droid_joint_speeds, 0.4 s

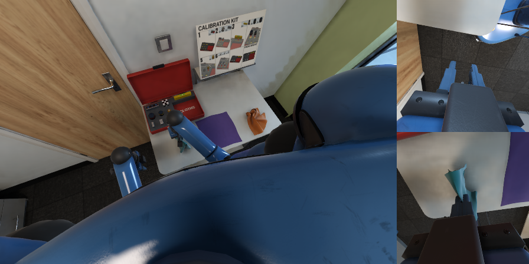R joints -29 3 109 0 -111 30, 398 -36 124, 1 1 -100, 0 -100 -1, 3. L joints -1 -17 123 0 -107 -90, 328 212 101, 0 0 -100, -100 2 0, 30. Torso joints 762. Base. Head -22 66. Camera 85 -22 864, 38 -15 -91, -37 -93 0

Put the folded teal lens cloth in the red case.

[0.27, 0.08, 0.00, -0.01, -0.04, -0.27, 0.95, 0.00, 0.00, 0.00, 0.00, 0.00, 0.00, 0.68, 0.000, 0.000, 0.000, 0.000, 0.00, 0.00]
